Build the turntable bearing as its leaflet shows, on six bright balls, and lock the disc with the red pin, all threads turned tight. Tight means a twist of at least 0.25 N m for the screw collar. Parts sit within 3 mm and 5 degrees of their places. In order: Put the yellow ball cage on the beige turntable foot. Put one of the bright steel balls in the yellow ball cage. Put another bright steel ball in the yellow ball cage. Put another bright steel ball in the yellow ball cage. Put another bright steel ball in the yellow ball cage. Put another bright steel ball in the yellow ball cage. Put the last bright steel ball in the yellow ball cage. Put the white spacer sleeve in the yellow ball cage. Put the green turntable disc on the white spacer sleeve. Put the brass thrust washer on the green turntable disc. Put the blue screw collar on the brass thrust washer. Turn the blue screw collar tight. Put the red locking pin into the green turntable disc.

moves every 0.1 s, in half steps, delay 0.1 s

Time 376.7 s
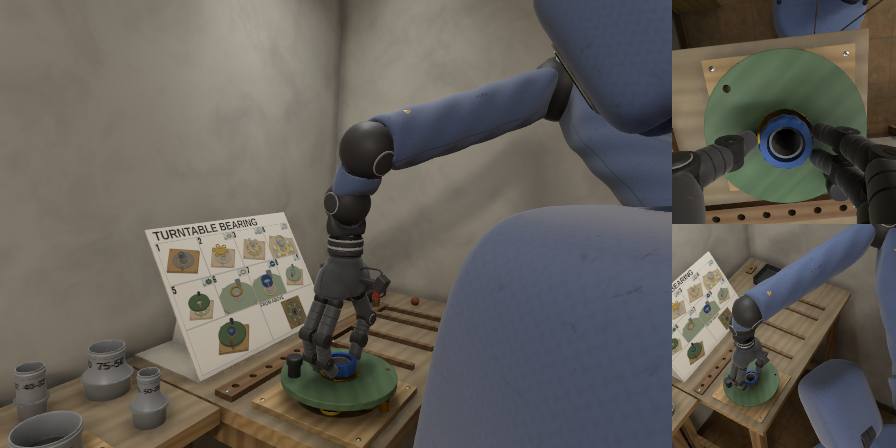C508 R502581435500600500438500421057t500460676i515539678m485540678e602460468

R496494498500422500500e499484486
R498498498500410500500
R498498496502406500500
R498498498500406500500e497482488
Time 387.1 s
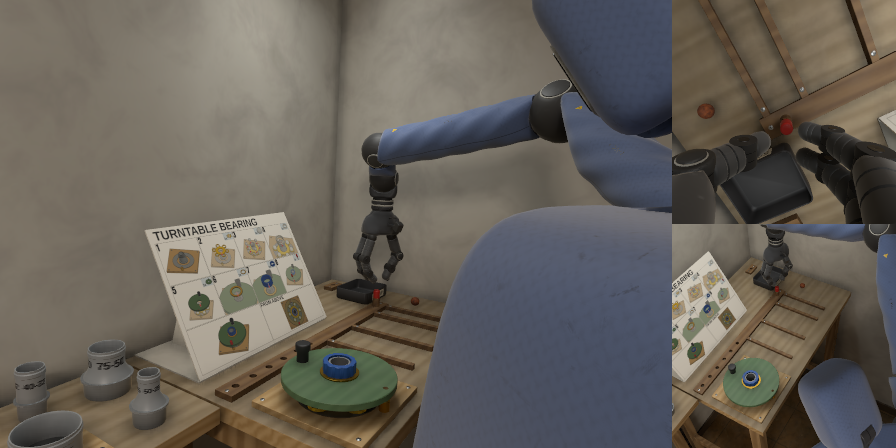C508 R529577555500600499412500453028t500474677i515524678m485524678e605471475

R496496496502500500500
hold
hold
hold
hold
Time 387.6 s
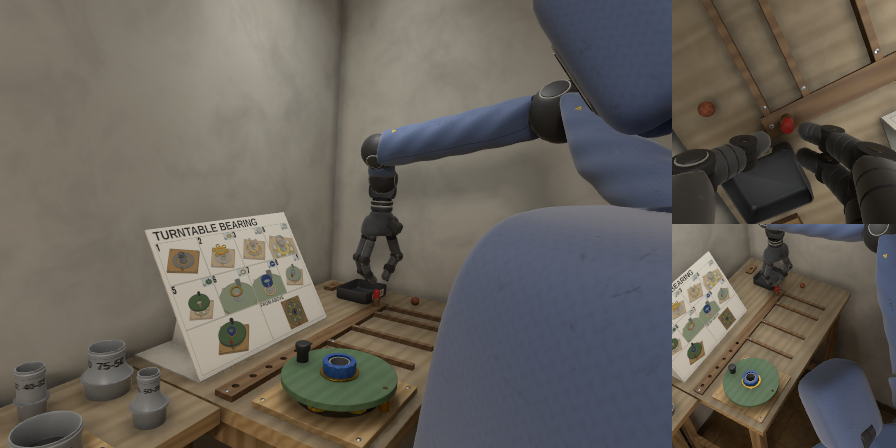C508 R529576555500600500412500453028t500474677i515524678m485524678e605471475

R496518496
R494536496
R496536498
R498522498
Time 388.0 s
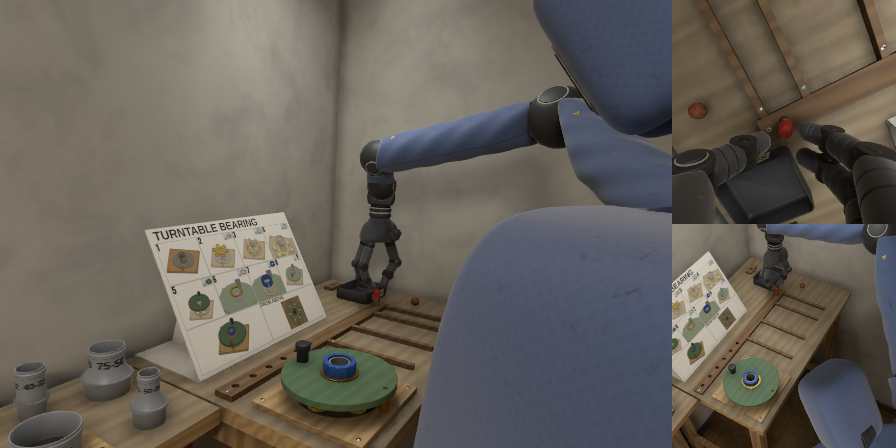C508 R528583556500600500412500453028t500474677i515524678m485524678e606474477

R500516496
R500516496
R500510496
hold
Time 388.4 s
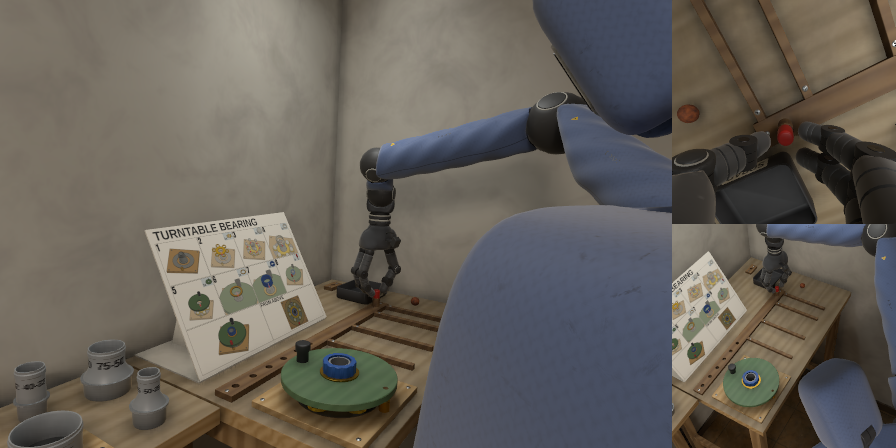C508 R528586555500600500412500453028t500474677i515524678m485524678e606476478

R500496498
Rt500505500i500496500m500496500
Ri500495500
Rt500506500i500495500m500495500
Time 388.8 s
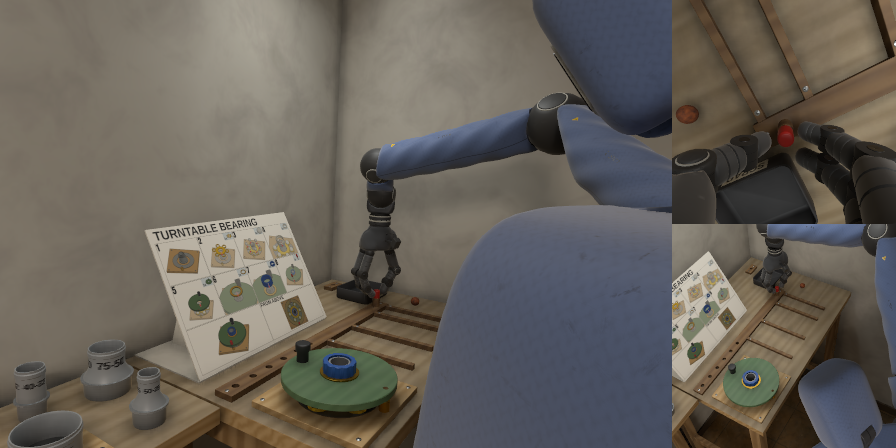C508 R528586555500600500412500453022t500477677i515522678m485522678e606476478

Rt500506500i500495500m500495500
Rt500505500i500495500m500496500
Rt500506500i500495500m500495500
Rt500501500i500498500m500495500
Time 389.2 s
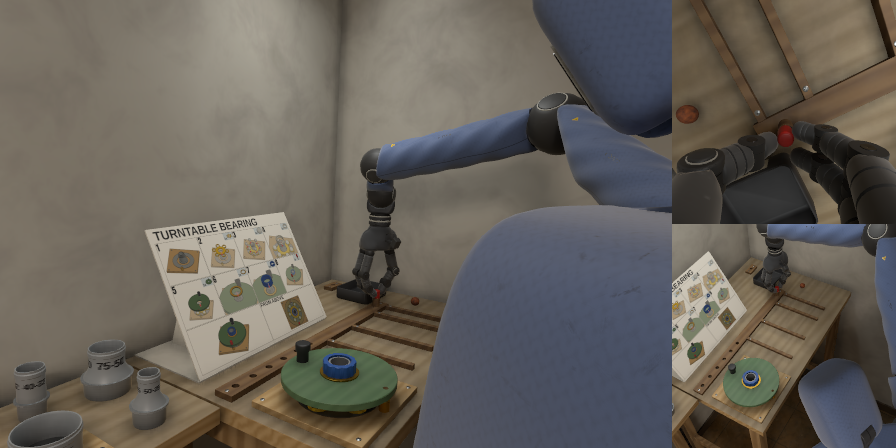C508 R528586555500600500412500453011t500483677i515517679m485516678e606476478

Ri500500499
Rm500495500
Rm500495500
Rm500495500
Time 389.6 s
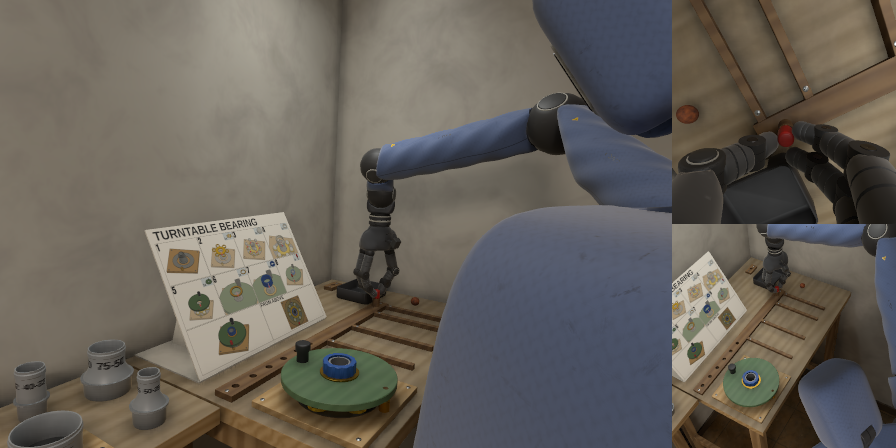C508 R528586555500600500412500453010t500483677i515518678m485511678e606476478

Rm500495500
Rt500506498i500496499m500498499
Rt500510496i500493498m500496497
Rt500514494i500490496m500494496
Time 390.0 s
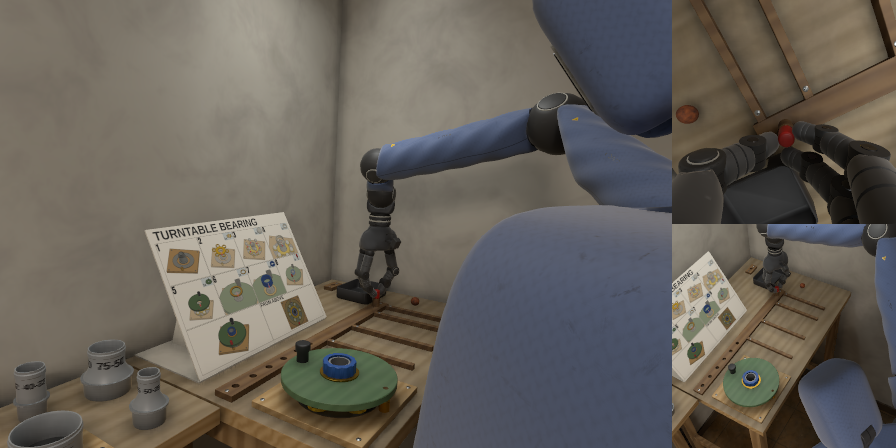C508 R528586555500600500412500453005t500485676i515518678m485507677e606476478

Rt500511495i500489496
Ri500488496
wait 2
R498494496t500510496
R498488496
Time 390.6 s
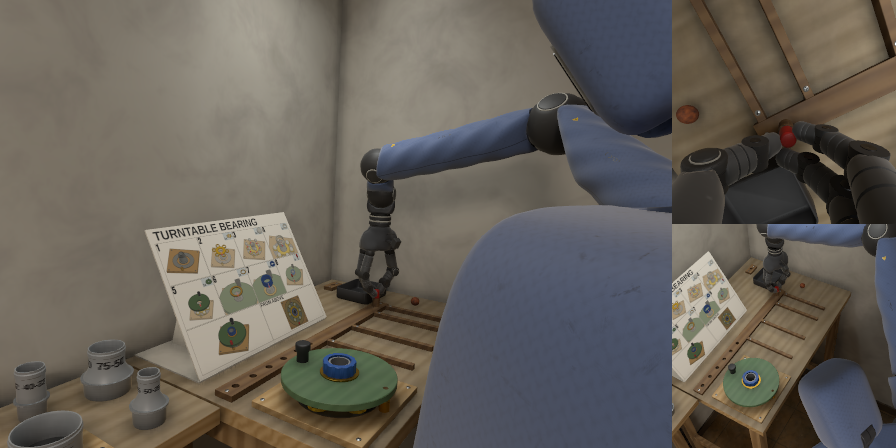C508 R528586555500600500412500453001t500487676i515518678m485502674e607476478

R498468498
R498448496
R498430490e485470483
R497426476e491462478
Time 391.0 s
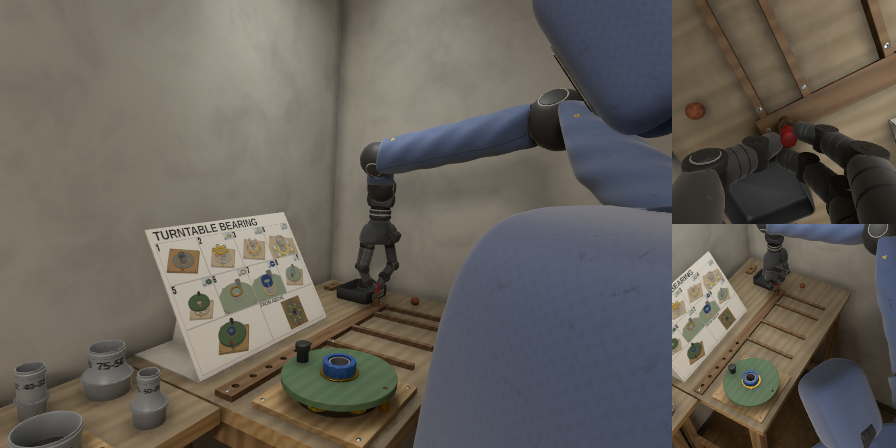C508 R528577555500600500412500453001t500487676i515518678m485502674e606471475

R495444438e521464479
R493472398e549474486
R492488376498500500500e561480487
R490494372t500508497i500487495e556484489
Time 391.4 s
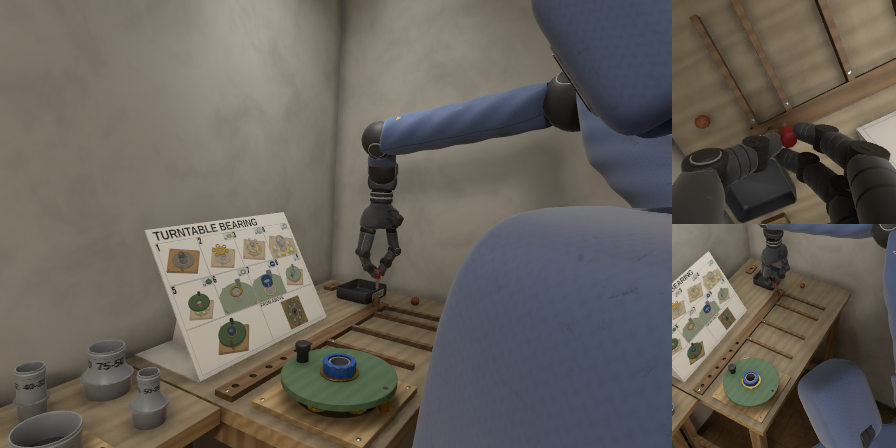C508 R527569536500600501412500453001t500487676i515518678m485502674e616463470

R488498370e550490492
R488498372496500502500e544494494
R490498372e538494494
R490498370e532496494
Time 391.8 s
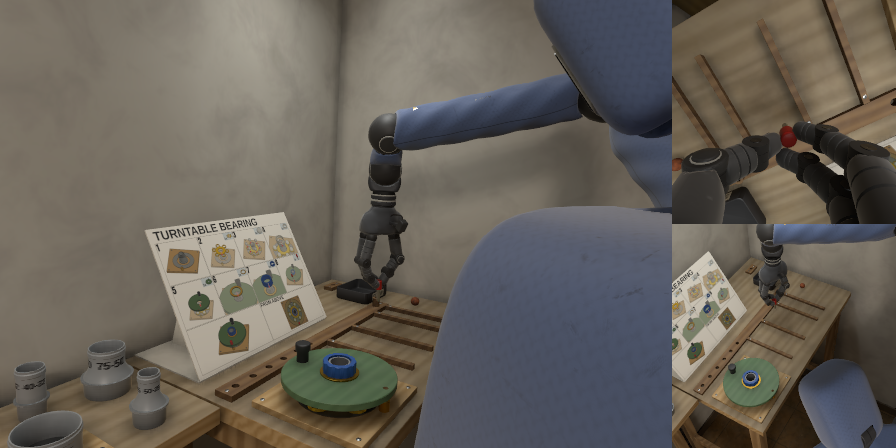C508 R525569511499600500412499453001t500487676i515518678m485502674e627459468

R490498368e524498495
R490498368e520498495
R488498370496500502500e514498497
R488498370e508498498
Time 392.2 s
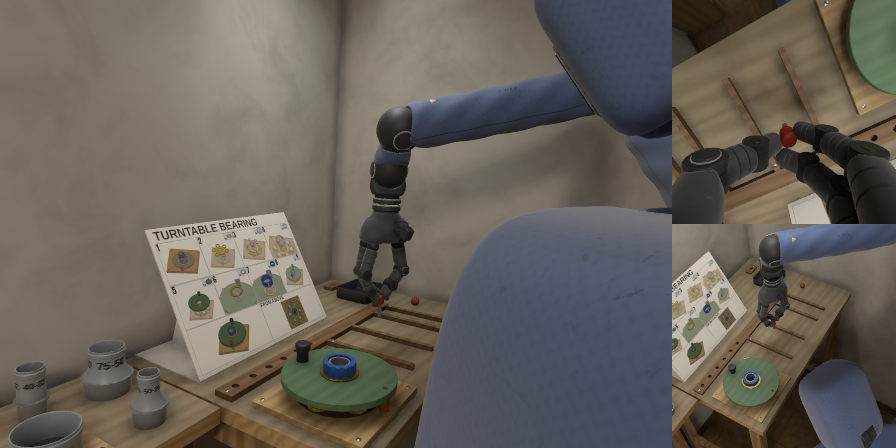C508 R523569483498600500412499453001t500487676i515518678m485502674e631457465

R490498368e500496498
R488498370496500500500e494496498
R488498368i500486495m500499500e488496499
R488498372496500500500e482496499
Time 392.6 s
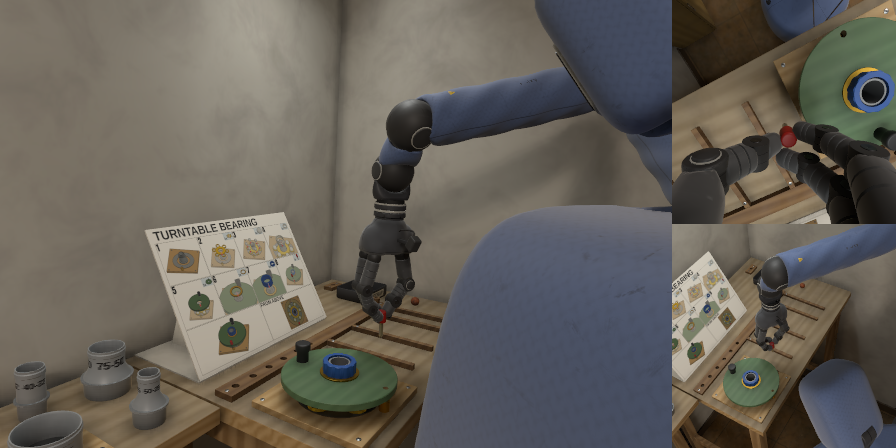C508 R521569451498600500412498453001t500487676i515518678m485502674e629455464

R488498376e480492499
R491500388496500502500e478494497
R492510422e482504505
R494518456496500500500e487514513
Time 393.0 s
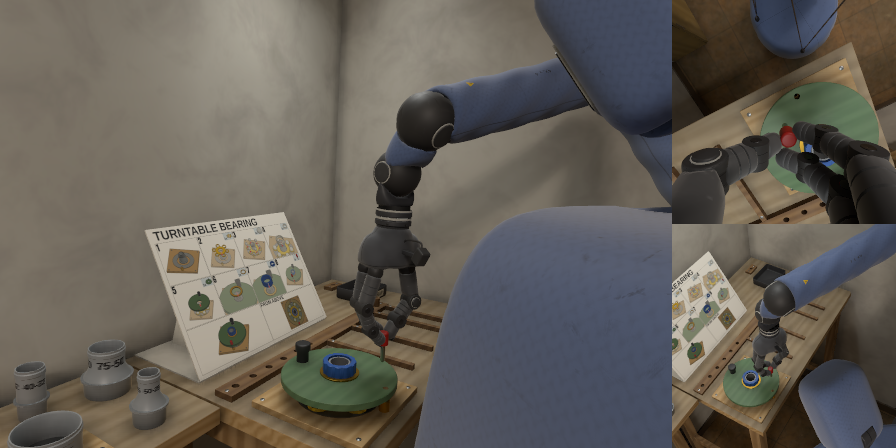C508 R520570429497600499412497453001t500487676i515518678m485502675e623452462

R497514482e497514512
hold
R498498496498500500500
R498498496
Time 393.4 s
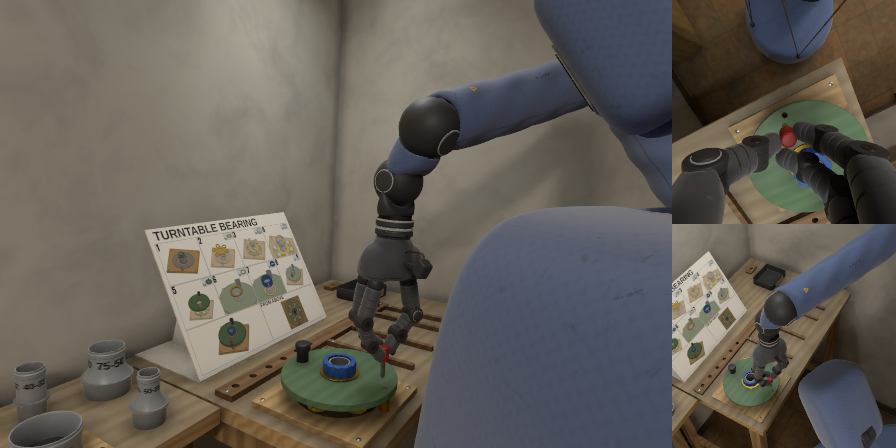C508 R519572427497600498412496453001t500487676i515518678m485502675e622453463

hold
hold
hold
R502502494
R506506490i500485494m500499500
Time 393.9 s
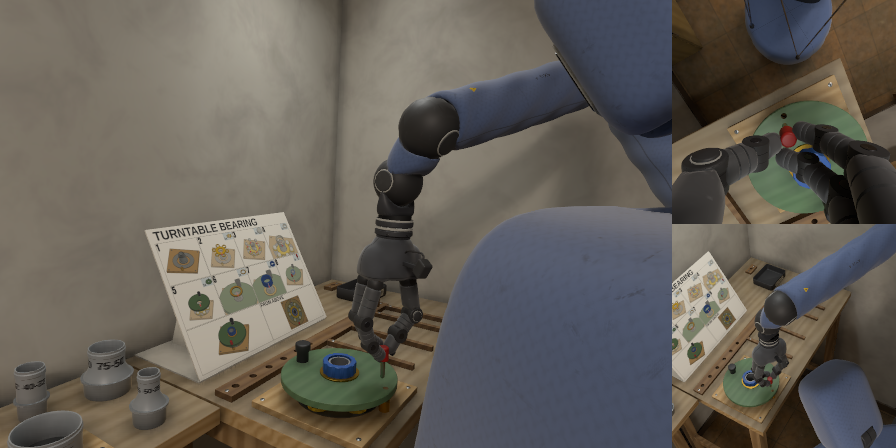C508 R520573426497600497412496453001t500487676i515518678m485502675e622454464

R506508490
R504506490
R502506492
R502508494
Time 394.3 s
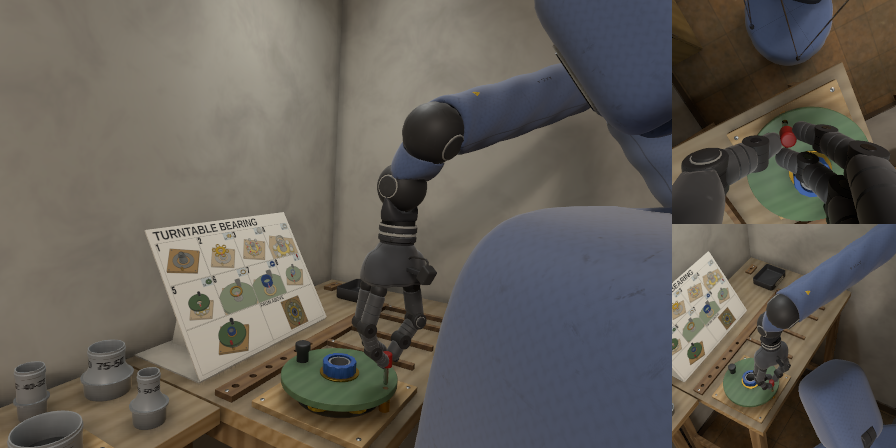C508 R521574425497600497412496453001t500487676i515518678m485502675e622455464

R500508496
R500508498
hold
hold
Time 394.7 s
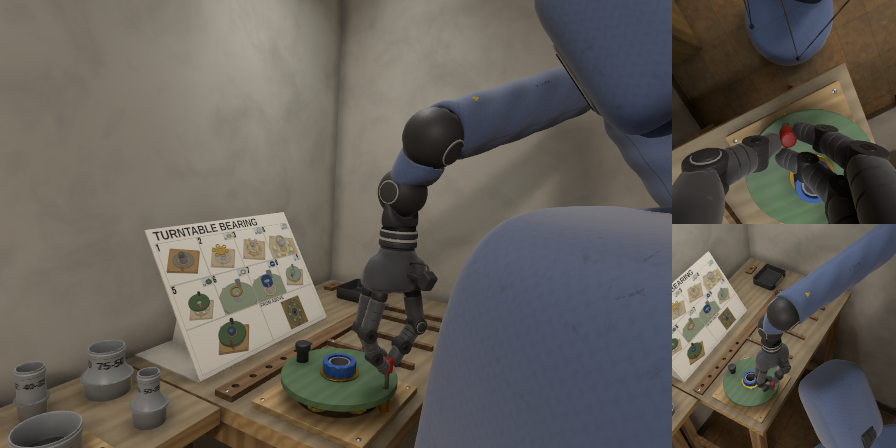C508 R521576425497600497412496453001t500487676i515518678m485502675e621456465

R498498496
hold
hold
hold
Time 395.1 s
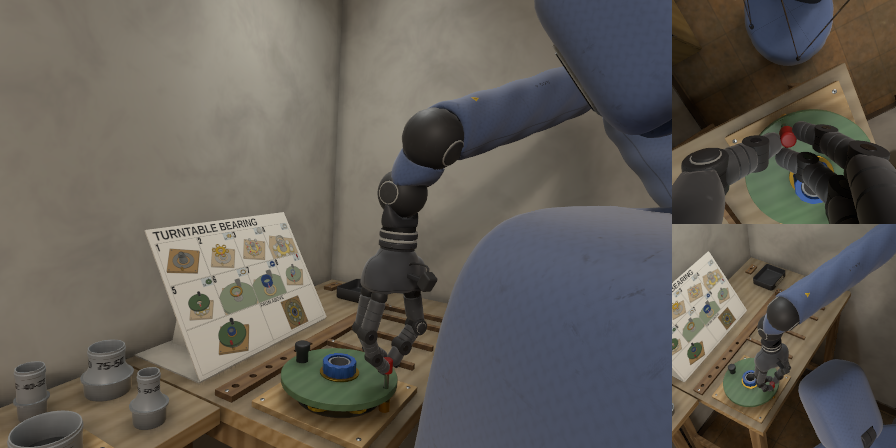C508 R521576425497600497412496453001t500487676i515518678m485502675e621456465

R500506498
R500512498
R498514498
R498514498
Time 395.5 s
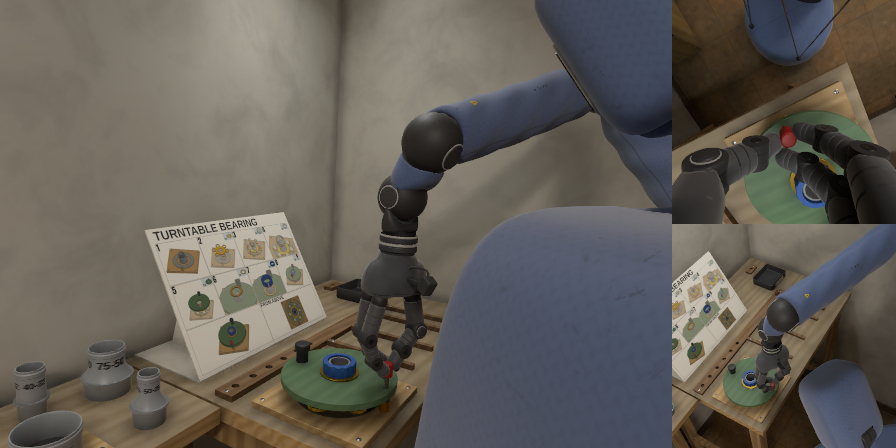C508 R521579425497600497412496453001t500487676i515518678m485502675e620457466

R498514496e498506504
R500514496
R500512496
R498512498
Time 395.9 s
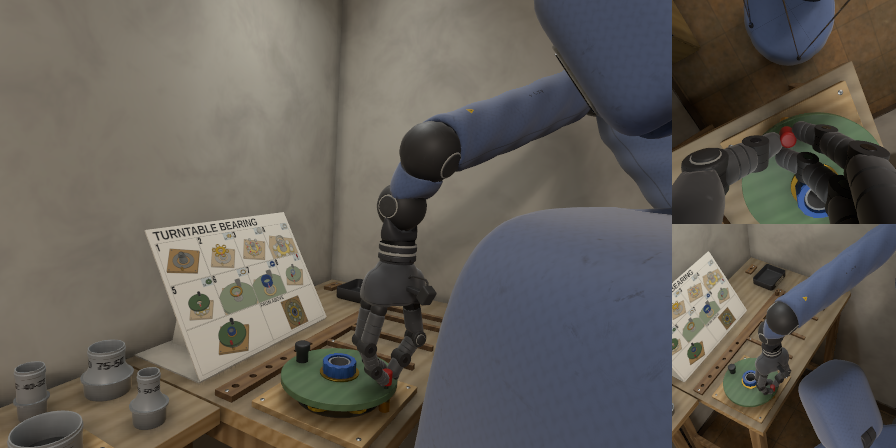C508 R521582425497600497412496453001t500487676i515517678m485502675e619458467

R498512496
hold
hold
hold
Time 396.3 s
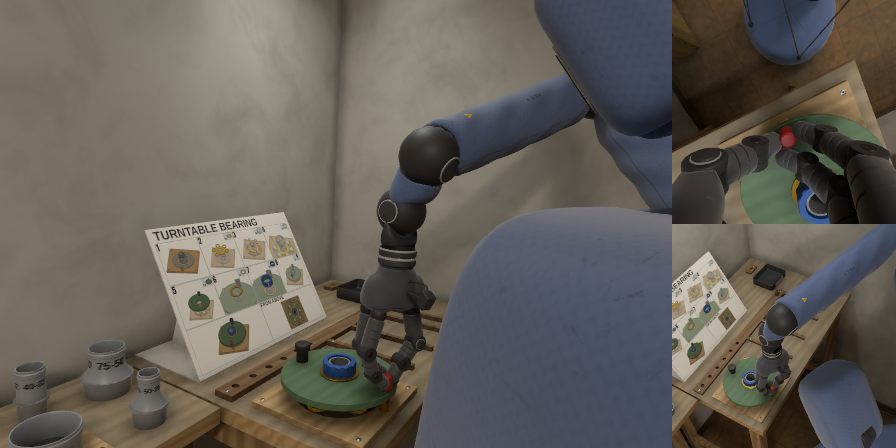C508 R521583425497600497412496453001t500486676i515517678m485502675e619459468

Rt500504499i500493498
Rt500501500i500499500
Rt500499500i500501500m500502500
Rt500498499i500503499m500503500
Rt500497499i500504499m500505500
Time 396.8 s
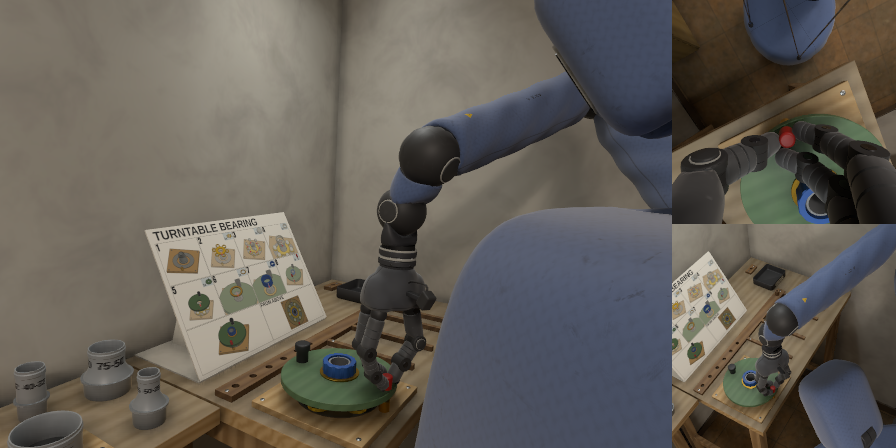C508 R521583425497600497412496453004t500484677i515518678m485502675e618459468

Rt500492500i500508500m500514502
Rt500488500i500509501m500519503
Ri500505501m500517503
Rt500496500i500500501
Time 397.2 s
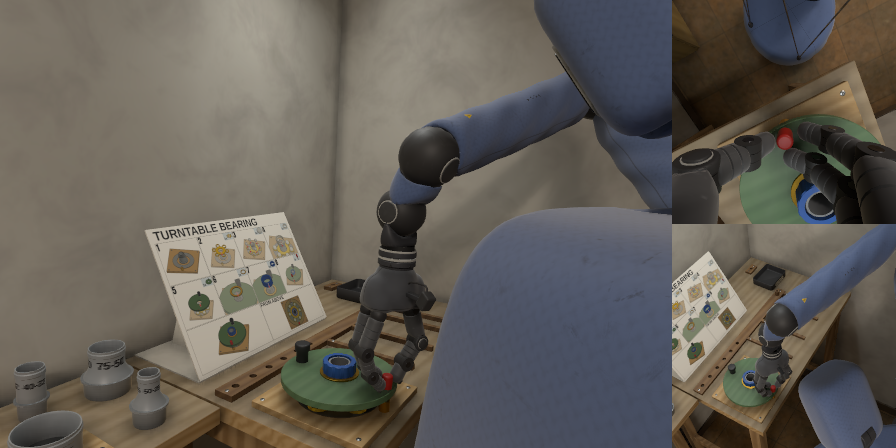C508 R521583425497600497412496453024t500475676i515526678m485517677e618459468

Rm500505501
R498484498t500493501i500507500m500511501
R498462498t500484500i500516499m500519500
R500440498t500476500i500524500m500525500
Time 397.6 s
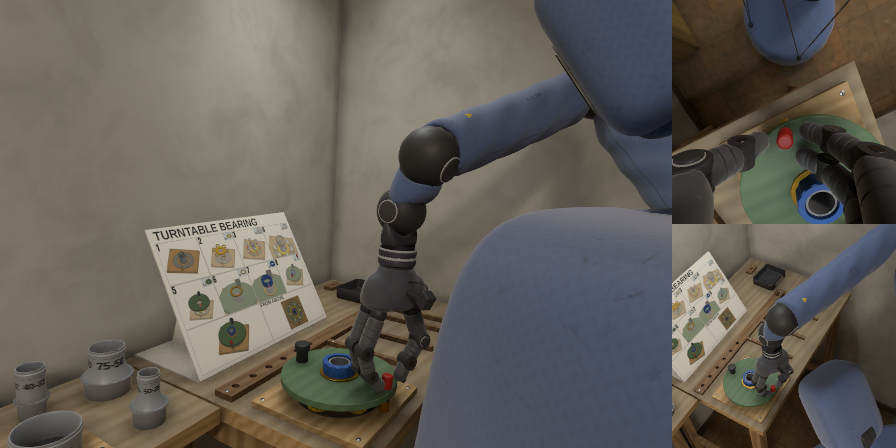C508 R521581425497600497412496453037t500469677i515529678m485528678e620458467

R500428498e531464473
R498422498i500511500e531460469
R498422496e529464469
R498432498t500499500e525474473
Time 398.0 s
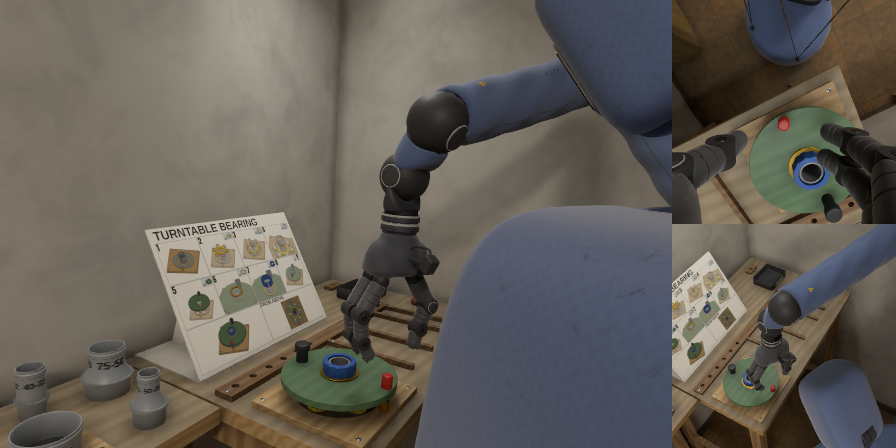C508 R521565425496600497412495453079t500448677i515550678m485549678e626449460

R498448498e519482481
R498466498e511488487
R498486498
hold
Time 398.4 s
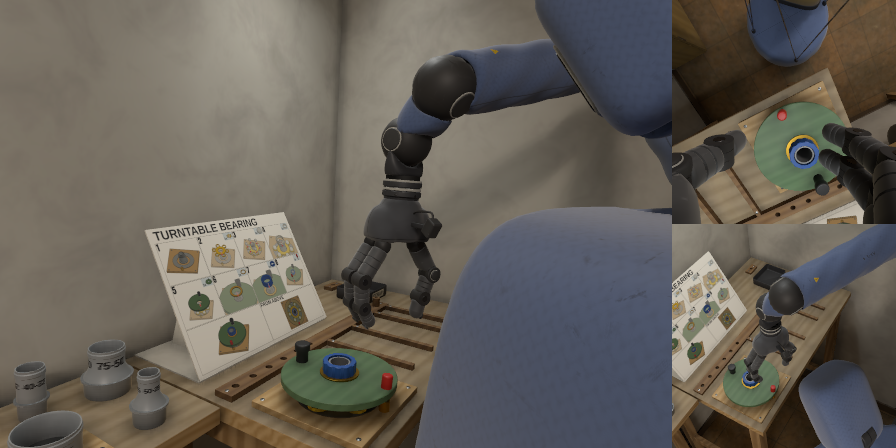C508 R521556425497600497412496453080t500448677i515550678m485550678e629446456

hold
hold
hold
R500500496
hold
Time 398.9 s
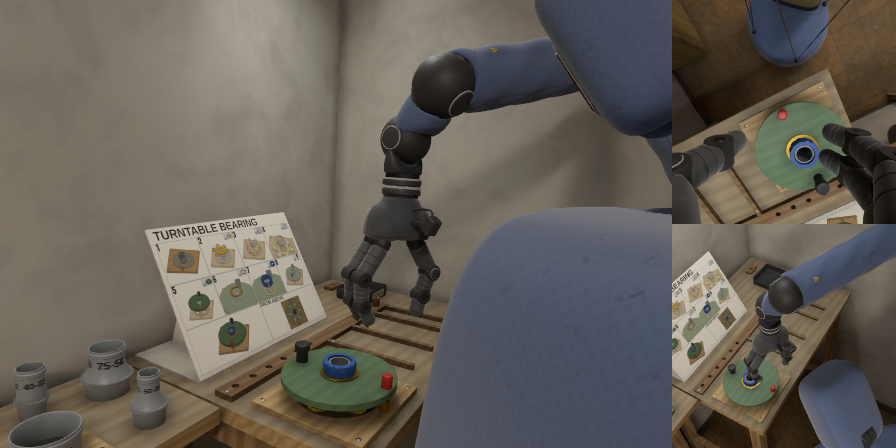C508 R521556425497600497412496453080t500448677i515550678m485550678e629446456

hold
hold
R498520498t500508500i500492500m500492500
R498544500t500512500i500488500m500488500
R498556500t500512500i500488500m500488500
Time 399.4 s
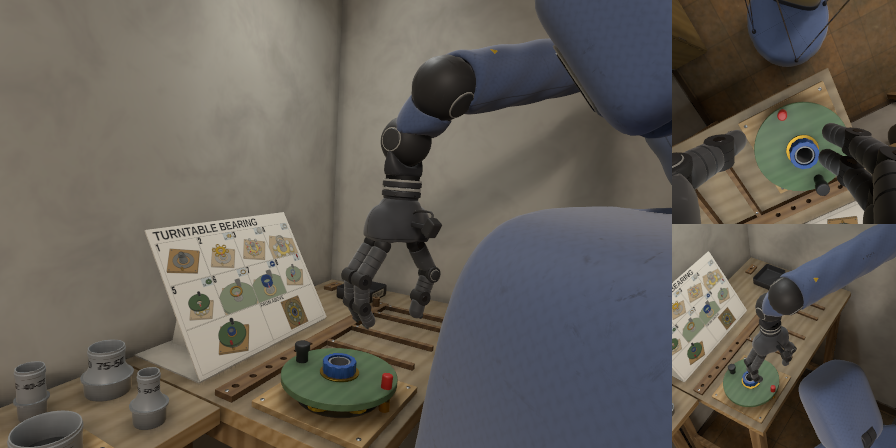C508 R521559425497600497412496453073t500451677i515547678m485547678e627448459

R498558500t500512500i500488500m500488500e483528527
R498554498t500512500i500488500m500488500e485526523
R500548498t500512500i500487500m500488500e487526523
R500542498t500502500i500498500m500498500e489528523
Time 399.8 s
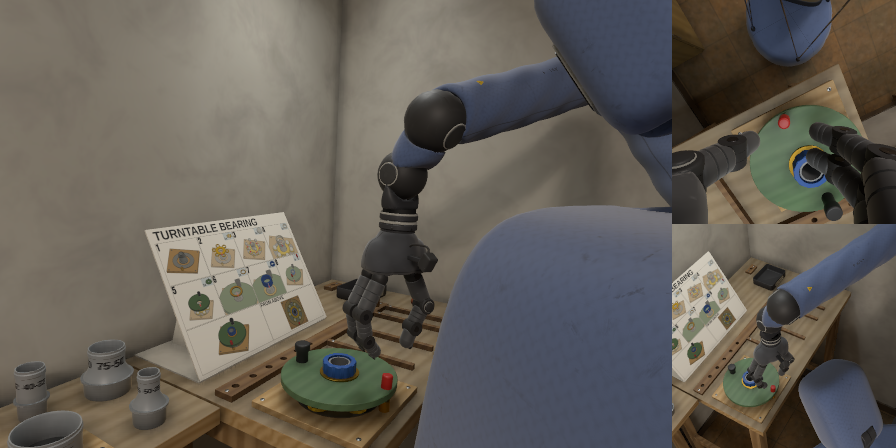C508 R521572425497600497412496453043t500467677i515532678m485532678e622454464

R498536498t500506499i500495499m500495499e491524518
R498530498t500501500i500498500m500499500
R500522496t500507499i500494499m500494499
R500518496t500502500i500497500m500498500
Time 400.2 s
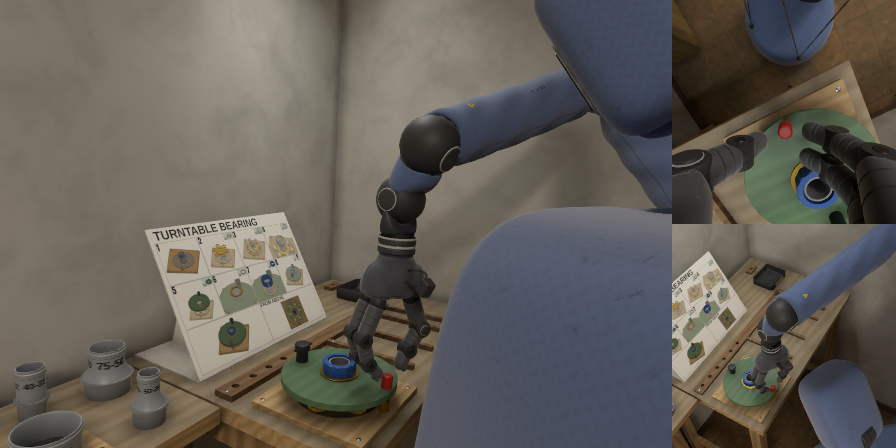C508 R521581426497600497412496453031t500473676i515526678m485527678e620458467

R500516498t500503499i500497499m500497499
R498508498t500507498i500494499m500494499
R498502498t500499500i500500501m500500501
Rt500498501m500501501
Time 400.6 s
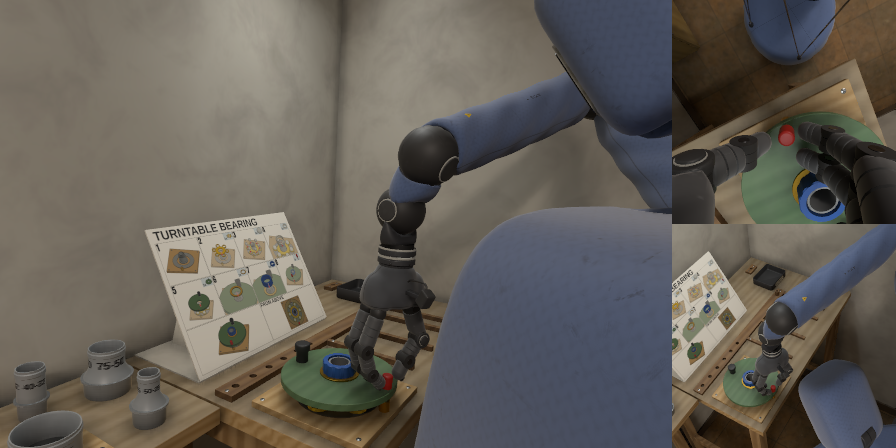C508 R521583426497600497412496453022t500478675i515522677m485522677e619459468

Rt500500502i500498501m500498501
Ri500495500m500495500
Rt500504501i500494500
Rt500505500i500494500m500495500
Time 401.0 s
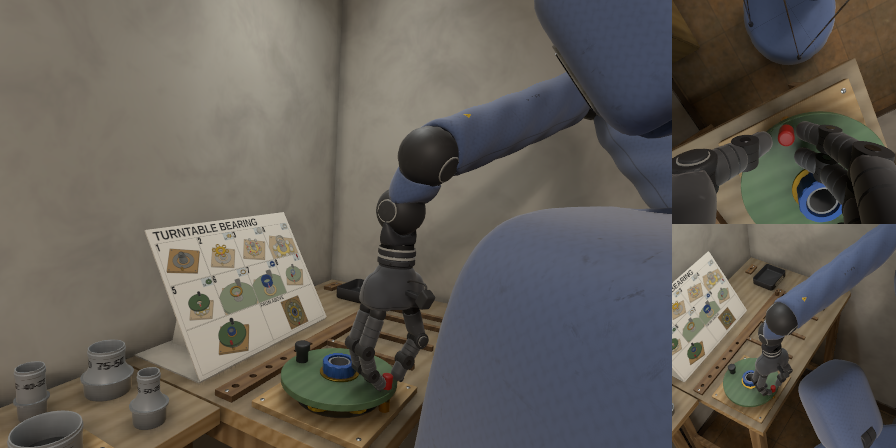C508 R521583426497600497412496453020t500477677i515520678m485520678e619460468

Rt500506500i500494500m500495500
Rt500506500i500494500m500495500
Rt500506500i500499500m500495500
Rt500500499i500500499m500495500
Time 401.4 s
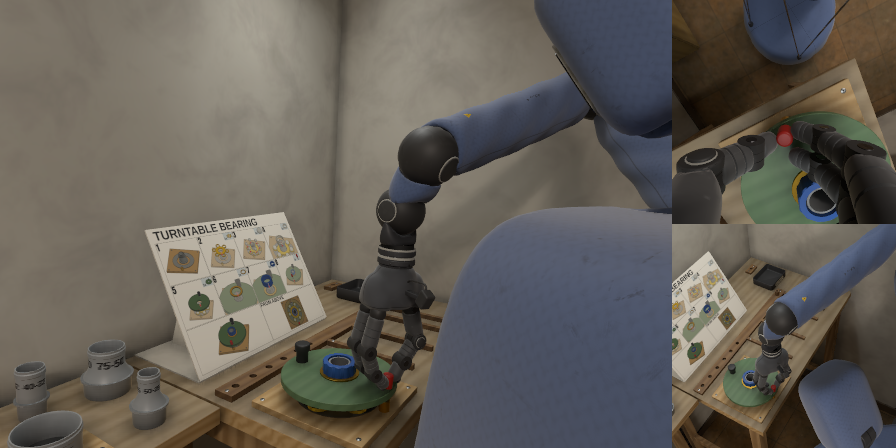C508 R521583426497600497412496453011t500482677i515516679m485515678e619459468

Rm500495500
Rm500495500
Rt500502499i500497499m500500499
Rt500507498i500494498m500497498
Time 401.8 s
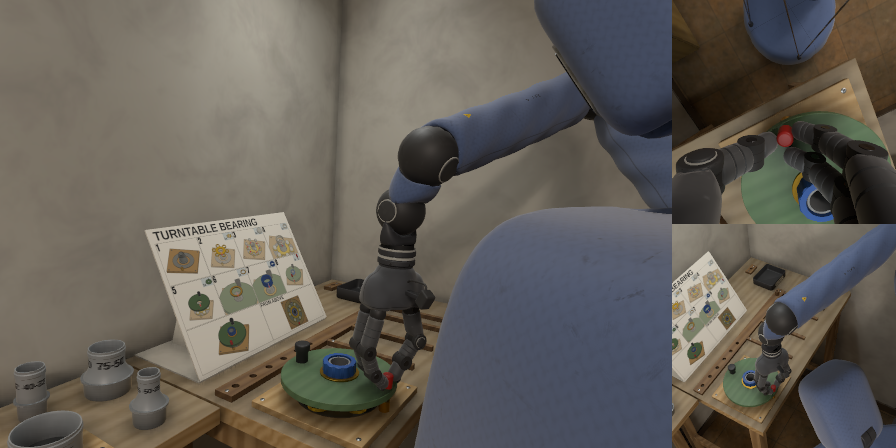C508 R521583426497600497412496453009t500482677i515517679m485509678e619460468

Rt500512496i500491497m500495497
Rt500514495i500489496m500492497
Ri500488496
Rt500511496
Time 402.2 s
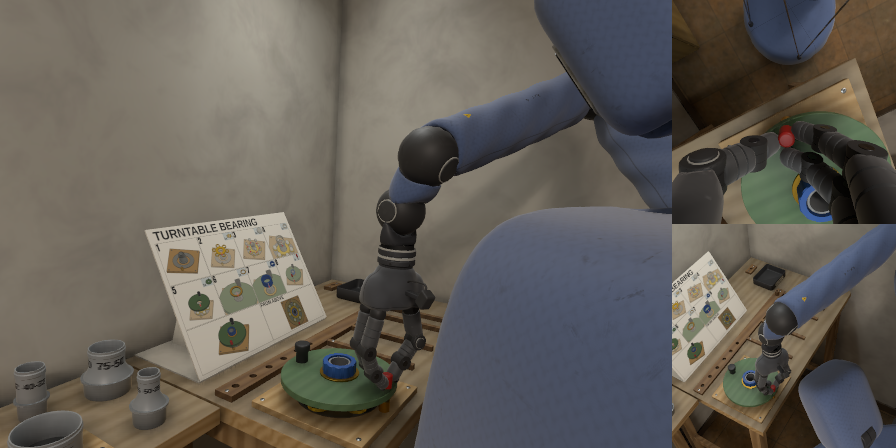C508 R521583426497600497412496453002t500486676i515517679m485504675e619460468

Rt500510496i500487495
hold
hold
R498498494
R496498494
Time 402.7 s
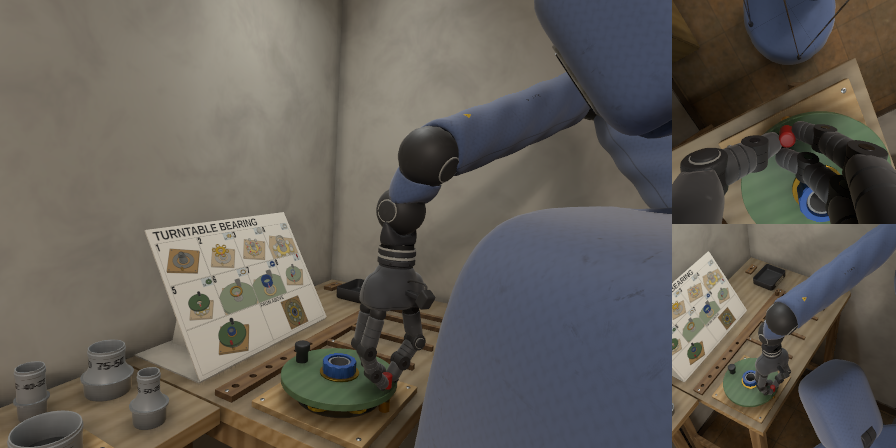C508 R521583426497600497412496453001t500486676i515517679m485502675e619460468

R496498492
R496498492
hold
hold
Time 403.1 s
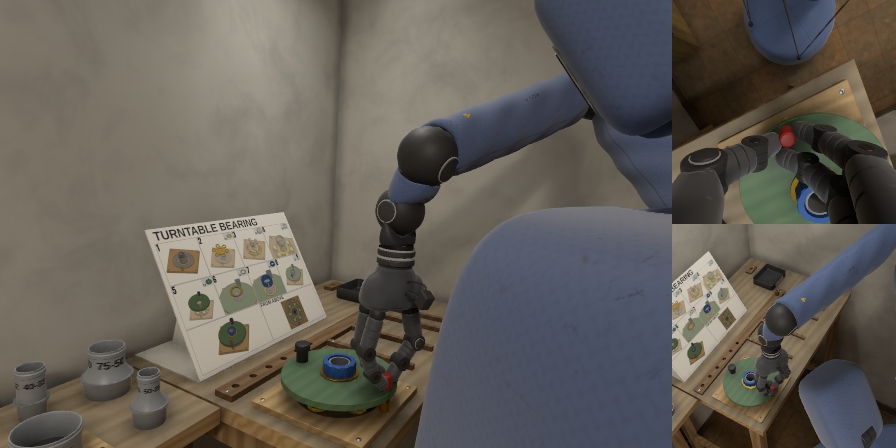C508 R521583425497600497412496453001t500486676i515517679m485502675e618459468

R496498494
hold
R496498492
hold
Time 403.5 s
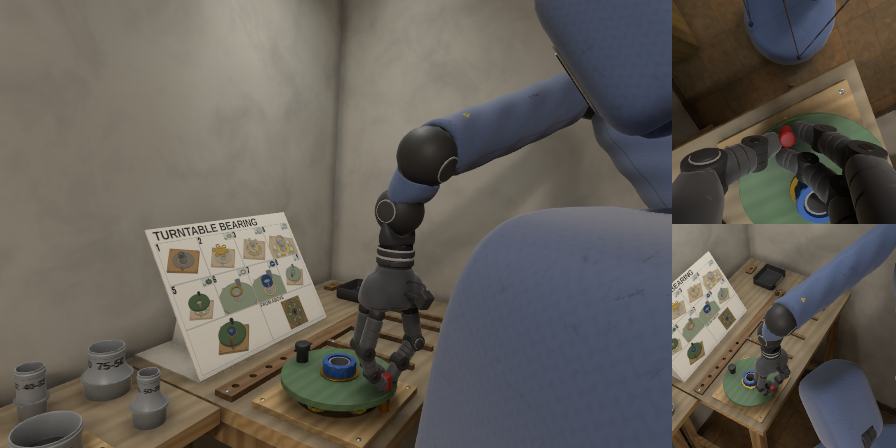C508 R520583425497600497412496453001t500486676i515517679m485502675e617459468

R496498494
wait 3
R498498496
R498498498
hold
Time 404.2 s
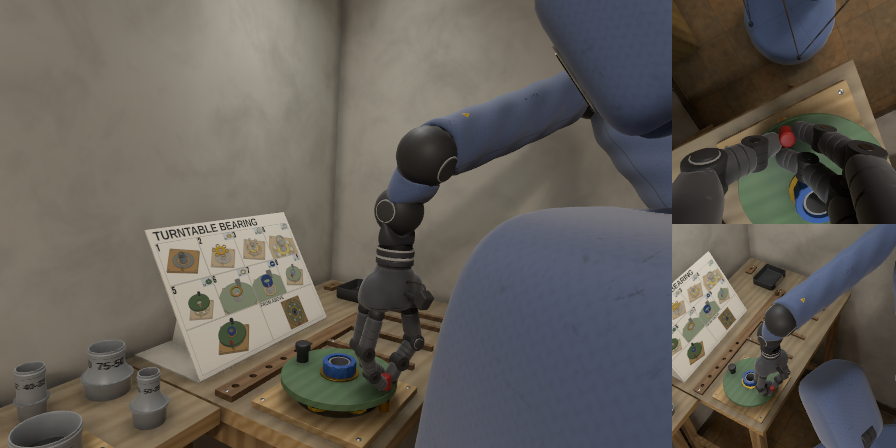C508 R520583425497600497412496453001t500486676i515517679m485502675e617459468

hold
Rt500507497i500489496
Rt500502499i500496499
Rt500499500i500501500m500501500
